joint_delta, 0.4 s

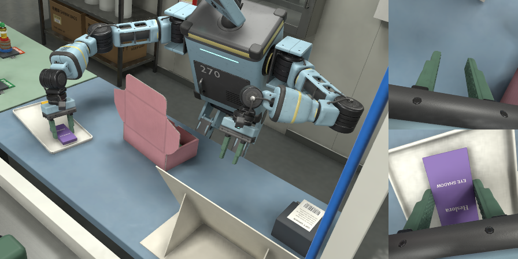R joints 110 44 -93 59 102 -73 -60, 638 -361 21, 7 23 -97, 96 -30 0, 56. L joints 115 58 -84 123 69 -84 66, 512 253 143, 42 1 -91, 0 -100 -1, 36. Torso joints 400. Base. Camera 1495 607 933, -74 -37 -56, -52 85 12

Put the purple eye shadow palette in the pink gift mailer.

R547509493516512463513496 B500500500
